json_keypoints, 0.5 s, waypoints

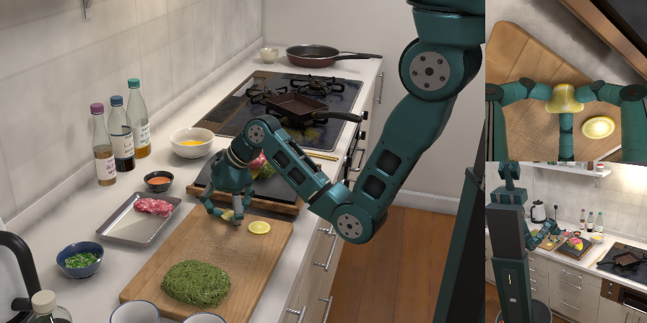R 409 -229 21, 0 0 -100, -96 29 0, 29, tips 0 -28 136, 18 10 137, -17 10 136. Base. Camera 435 774 681, -5 -89 -45, -100 5 0
{"arm": {"points": [408.9, -229.2, 140.6, 432.3, -235.8, 20.6, 385.6, -221.8, 20.6], "thumb": [0.0, -28.3, 136.3], "index": [17.7, 10.2, 136.7], "middle": [-16.7, 9.6, 136.5]}, "base": [0.0, 0.0, 0.000]}

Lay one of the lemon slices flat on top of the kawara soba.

{"arm": {"points": [409.9, -228.1, 196.4, 422.9, -232.7, 76.4, 396.7, -224.9, 76.4], "thumb": [0.0, -23.4, 134.8], "index": [10.8, 6.1, 133.2], "middle": [-10.9, 5.6, 133.5]}, "base": [-0.1, 0.0, 0.000]}
